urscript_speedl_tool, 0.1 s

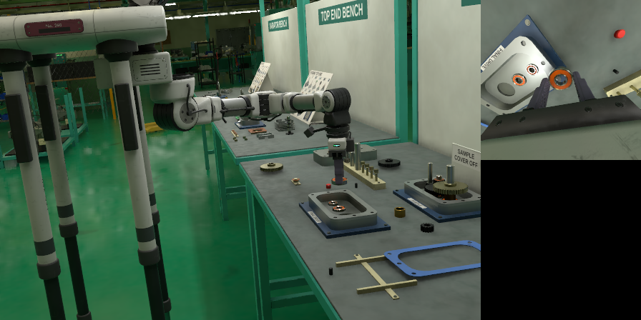R 252 412 1398, 0 100 0, 25 0 97, 46. Base. Camera 1309, -2 23 97, 100 9 0

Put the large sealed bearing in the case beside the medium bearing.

speedl(in_tool([-0.043, -0.221, -0.014, 0.08, 0.02, 0.10]), a=5)
rq_move(171)
set_base([0.000, 0.000, 0.00])
